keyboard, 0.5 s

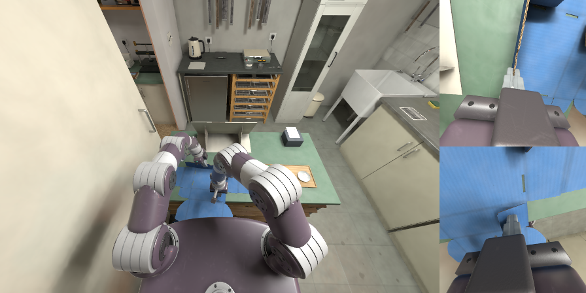R 0 886 341, 4 100 0, 99 -4 -10, 0. L -96 862 528, 26 96 -2, -11 1 -99, 3. Base. Head 0 52. Camera 1791, 0 79 62, 100 0 0

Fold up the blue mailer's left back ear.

R> d4 r37 s1 L> x2
